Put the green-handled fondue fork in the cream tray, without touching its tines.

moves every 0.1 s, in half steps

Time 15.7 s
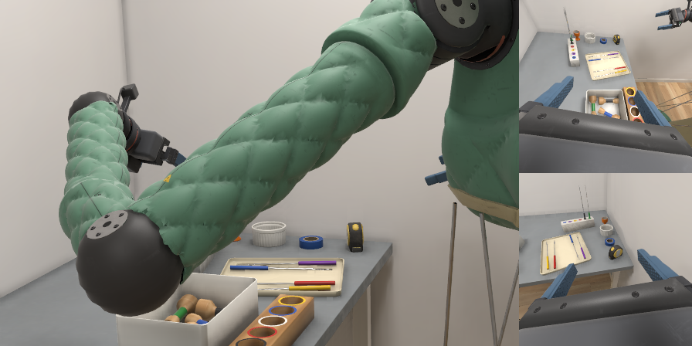C512 R596605734420536549544479587110e690645608 L454578638541553574585507447110e462573478

R502498500 L504496499500500500492
L504498501
L505500505500500502484
R504498499 L505504522503500508500
L508510541506498513493
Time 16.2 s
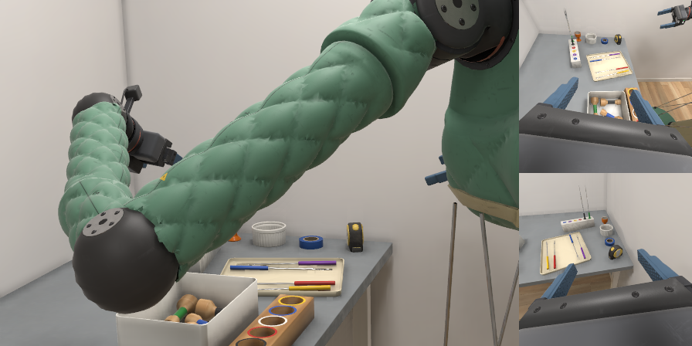C512 R596605734421536549544479587110e690645609 L455579642539553575585511448087e461573479

L513518563507498521500
L515522579510496527492
L518522584510496529500e468514563
L518522584508496531492e478532572
L520522588507496535500e486552585
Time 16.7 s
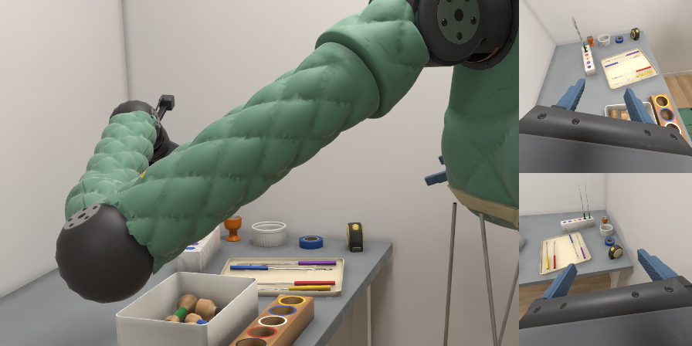C512 R596605734421536549544479587110e690645609 L458587664523556580580536452071e453575494

L521522590505498538492e497568593
L524524598504498542500
L525524606502496546493
L526528610499496549500
L526528611495496551492
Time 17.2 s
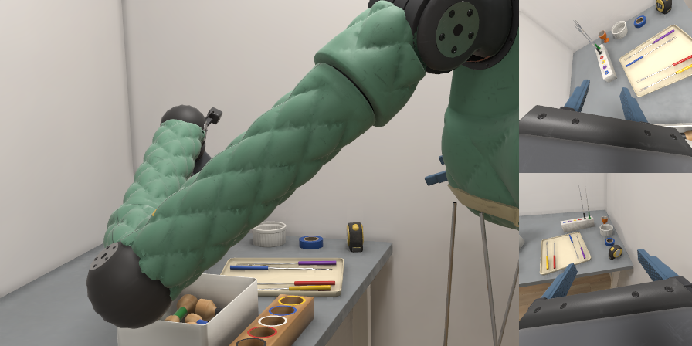C512 R596605734421536549544479587110e690645608 L464595692497559581559566454048e455595523

L528528615491498554500
L528526611487498552492
L528526609483498551500e521528651
L528528611477498552492e520514655
L525528608472498548500e522502654
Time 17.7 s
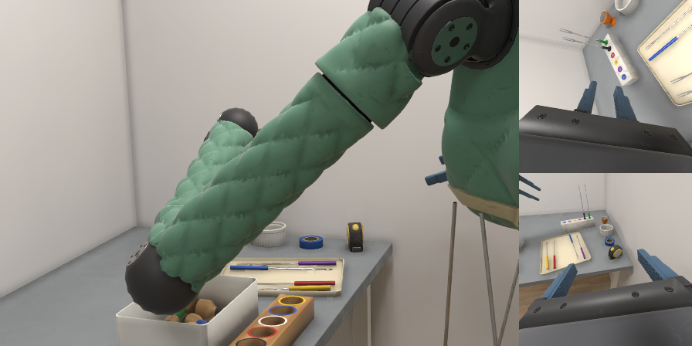C512 R596605734421536549544479587110e690645608 L470604723467563571523578442032e460605563

L528528611468500547494e527492660
L526530610464502545500e531480659
L526532610460502544500e537470662
L522532602457502538500e542462656
L520534602452502535500e550454656
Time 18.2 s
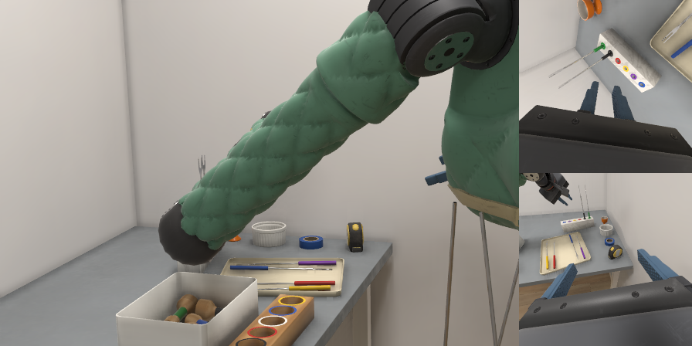C512 R597605734421536549544479587110e690645608 L476613753442566547494555416026e469599604

L515534591452502529500e555450644
L511532581452504521500e561450631
L506532572456504516500e563450618
L503534562459504512500
L495532549465504507500
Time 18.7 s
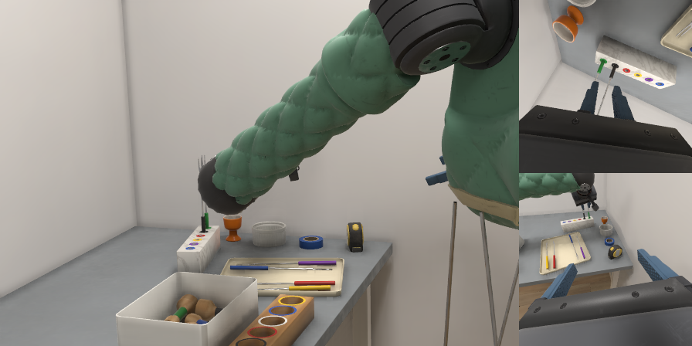C512 R597605734421536549544479587110e690645608 L477624774431570521485514402026e484586637

L489528536470504504500
L486528526478504503500
L484526518488502500500
L483520510
L486514504500500500500
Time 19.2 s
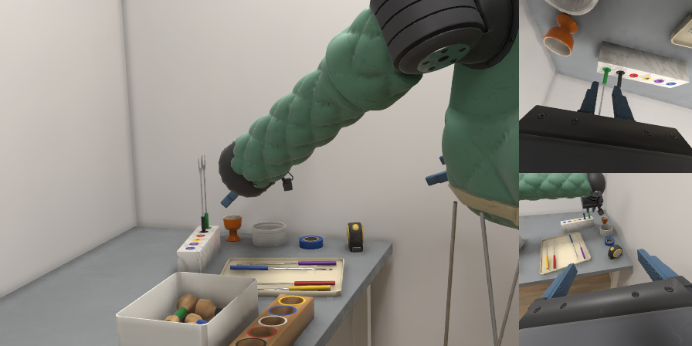C512 R597605734421536549544479587110e690645608 L473631781430571512483500401026e493581649

L490508499
L496502499
hold
hold
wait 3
L499494494
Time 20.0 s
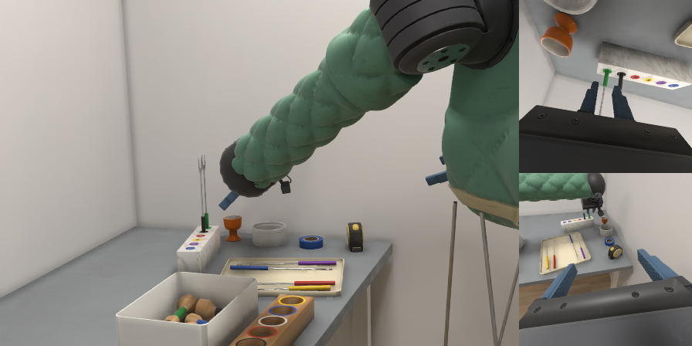C512 R597605734420536549544479587110e690645608 L472632781430571512483500401026e494581649

hold
hold
L499496496
hold
hold
L494502499
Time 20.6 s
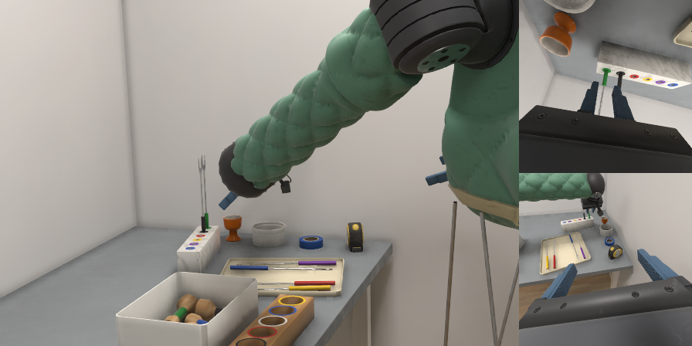C512 R597605734420536549544479587110e690645608 L472632781430571512483500401026e493581649

L484510500
L472520500
L460532502500498500500
L460534504
L466526503
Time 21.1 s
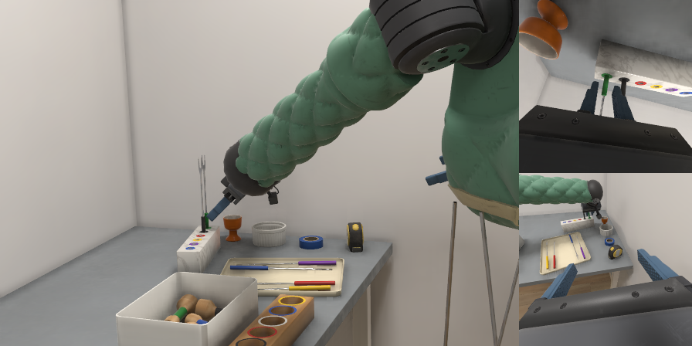C512 R597605734421536549544479587110e690645608 L464640782430571511484499401026e495581650

L478516499
L488506498
L495500497
Le510488515
L499498496500500500474
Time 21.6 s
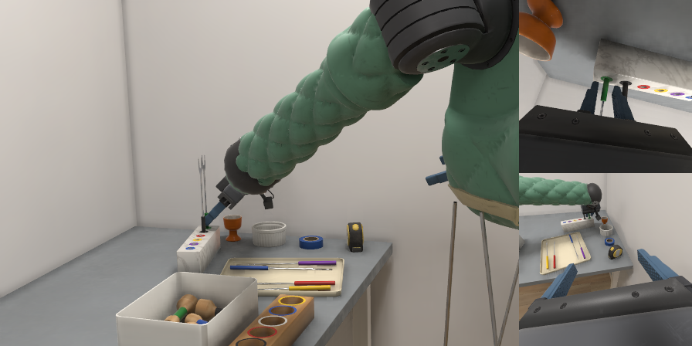C512 R597605734420536549544479587110e690645608 L461642782430570511484500401026e496580651

L500496498
hold
hold
hold
hold
L499492496
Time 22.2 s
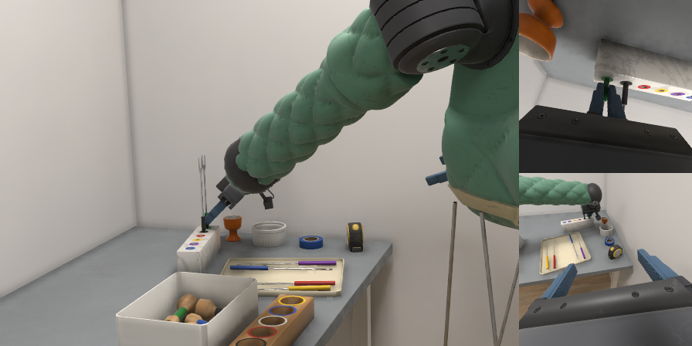C512 R597605734420536549544479587110e690645608 L461642782430571511484499401009e496580651

L499484496
L499474496
L499460496
L499448496
L500444498
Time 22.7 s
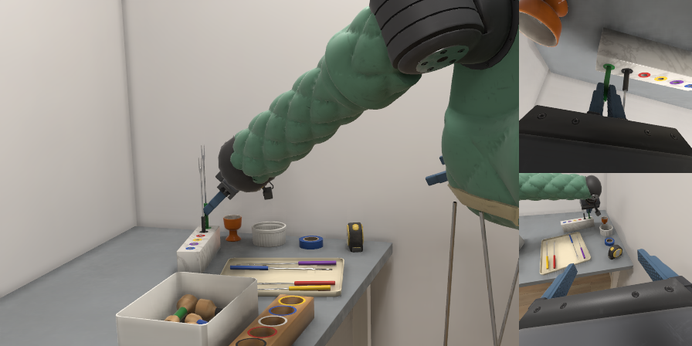C512 R597605734420536549544479587110e690645608 L461635782430571511484500401009e492578650

L500448498
L499460496
L499474496
hold
hold
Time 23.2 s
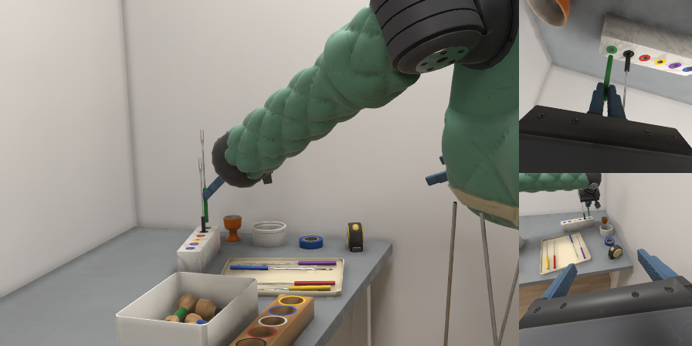C512 R597605734420536549544479587110e690645608 L461626782430571511484499401009e490576650

hold
hold
L503496495
L511494492498502500500
L522494487488512502500e502494502
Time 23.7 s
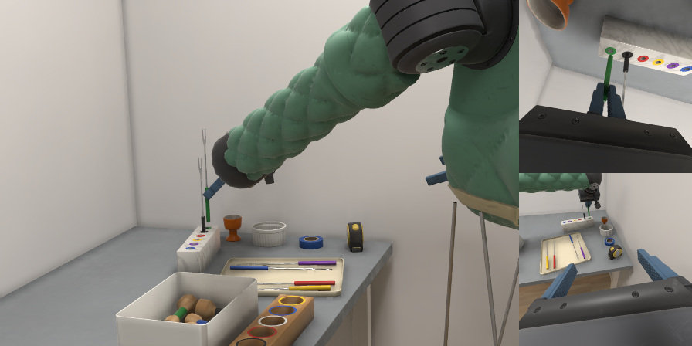C512 R597605734420536549544479587110e690645608 L463626782430571511482498402009e490577649

L533496477476526503500
L539496464458542506500
L542498452447552508500
L541500444439558509500e467488482
L538504440437560509500e465484483
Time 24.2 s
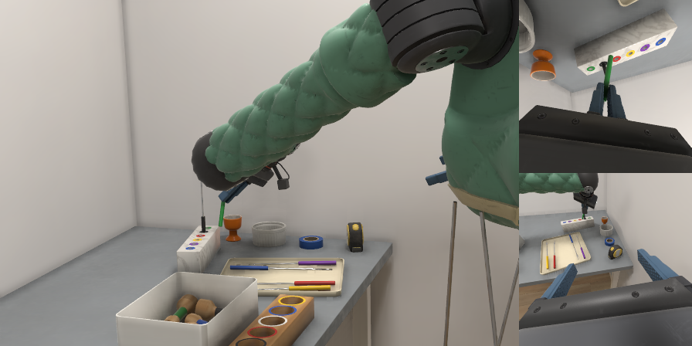C512 R597605734420536549544479587110e690645608 L474626770430570511444455430009e481576643

L534506439437560509500e465482481
L531508435437562509500e463480481
L529510433435562509500e465478481
L527512434437560509500e468476484
L525514434437560509500e470474486
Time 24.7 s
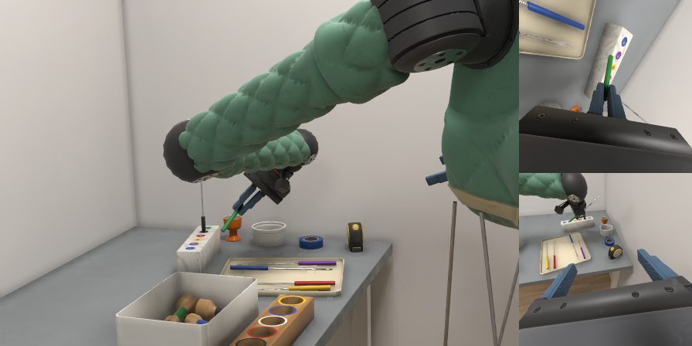C512 R597605734420536549544479587110e690645608 L482630755429570510429429498009e469570636

L523518432435562509500e470470488
L523518434437560509500e475468491
L523522432435560509500
L519526435435560509500
L517530437437560509500
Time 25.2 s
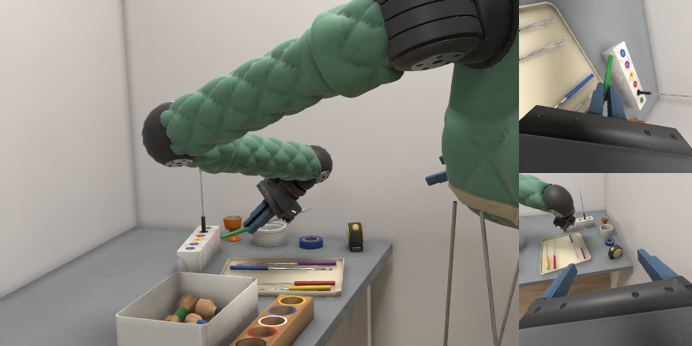C512 R597605734420536549544479587110e690645608 L489637736428569509462451578009e461561631

L518532439439558509500
L516536443443554508500e493474507
L514540454446550506500
L509540464454542504500
L508540471468530504500
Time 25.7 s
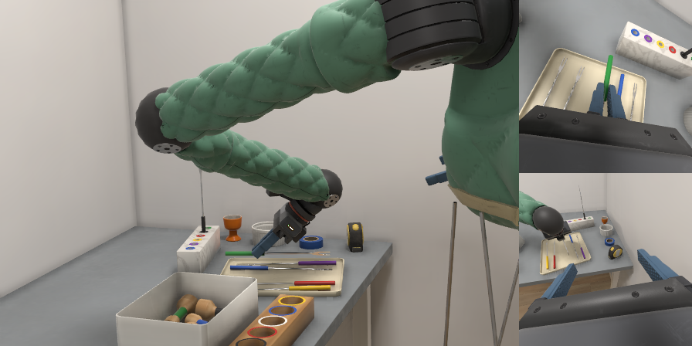C512 R597605734421536549544479587110e690645608 L492649723428569509508495600009e458555632

L505536481484516502500
L502528488
L501518494
L499510496500500500500
L500504498
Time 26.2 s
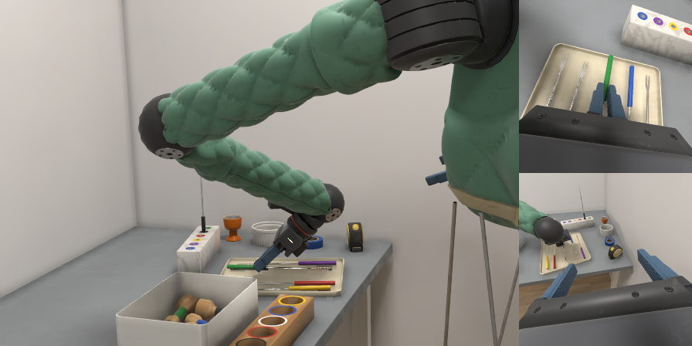C512 R597605734421536549544479587110e690645608 L493655721428569509512500599009e459558632

hold
L502498498
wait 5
L502496500
hold
hold
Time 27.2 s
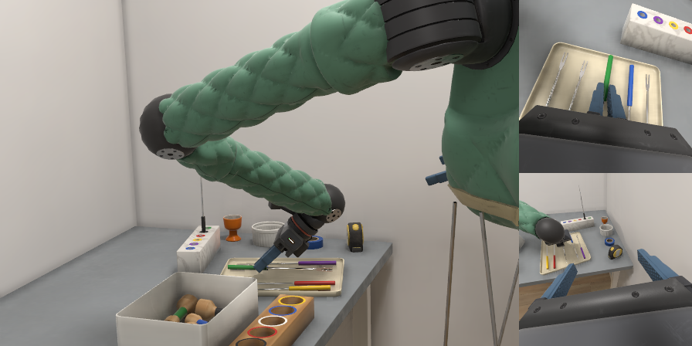C512 R597605734421536549544479587110e690645608 L493655721428569509512500599009e460558632

L500498498
hold
L500500498
L500504498
L500506498
L502506498
L502506498
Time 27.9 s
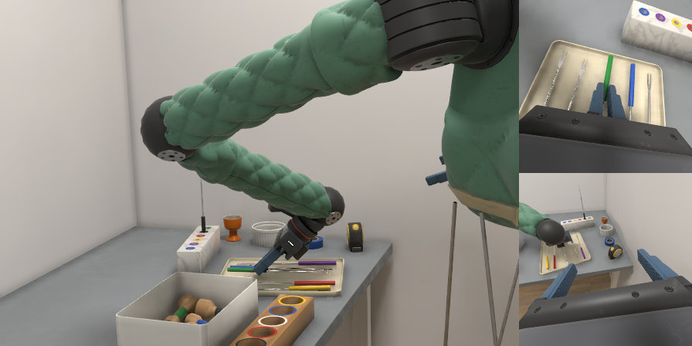C512 R597605734421536549544479587110e690645608 L493657721428569509512500599009e460559632

L500506498500502498500
L500506498
L500506498
L502506498
L500496498
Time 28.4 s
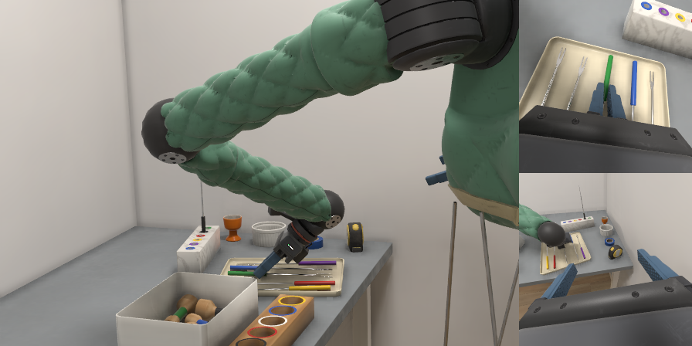C512 R597605734420536549544479587110e690645608 L493659721428569509513500599009e460560632

hold
hold
hold
hold
hold
L502498498500500500517
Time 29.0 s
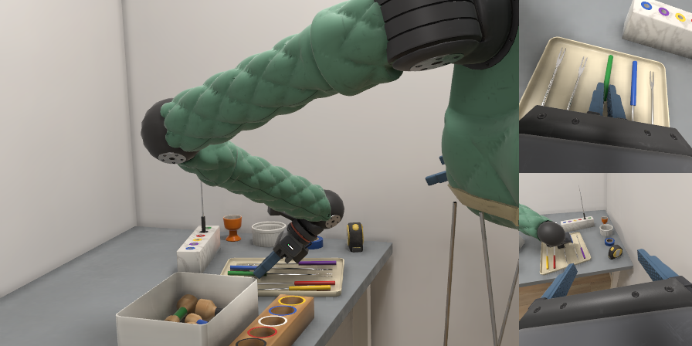C512 R597605734420536549544479587110e690645608 L493659721429569509513500599009e460560632

hold
hold
hold
L500496498
L504490497
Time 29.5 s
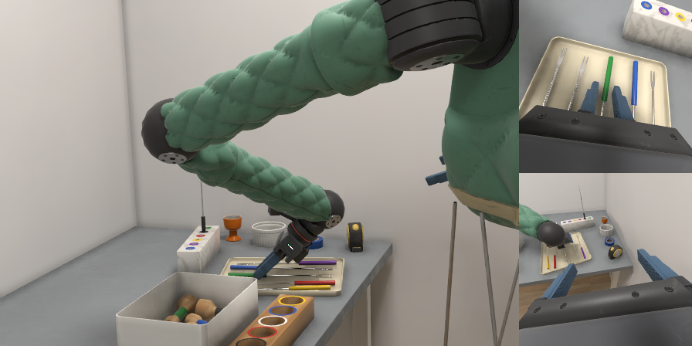C512 R597605734420536549544479587110e690645608 L493659721429569509513500599026e460560632

L508478497
L518460496
L525444494500500502539
L529436494
L531434494500500500540
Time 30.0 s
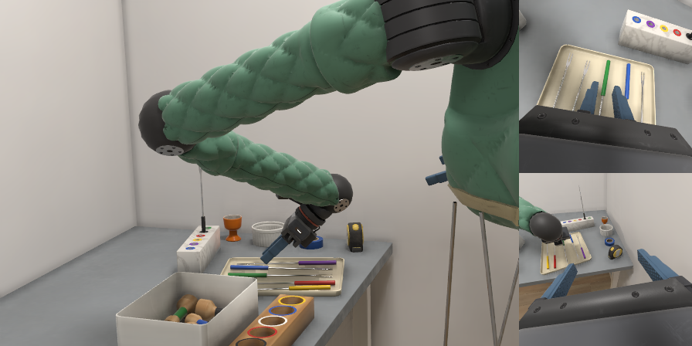C512 R597605734420536549544479587110e690645608 L498648721428569509513500599036e459556633

L528436496500500500540
L523448495500498500540e502478512
L518462496500498500534
L512470496
L508482497
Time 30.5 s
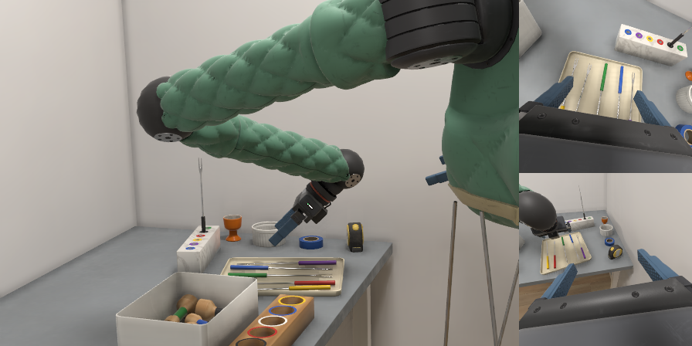C512 R597605734420536549544479587110e690645608 L504635720428569509513500599110e458550635

L506488497
hold
L500496498
hold
hold
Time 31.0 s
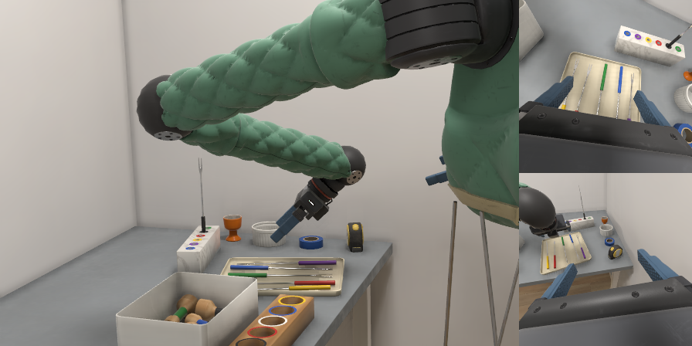C512 R597605734420536549544479587110e690645608 L505634720428569509513500599110e458550635

hold
hold
hold
hold
hold
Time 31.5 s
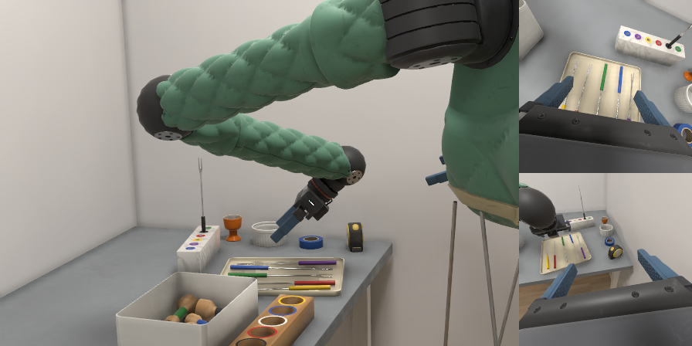C512 R597605734420536549544479587110e690645608 L505634720428569509513500599110e458550635

done
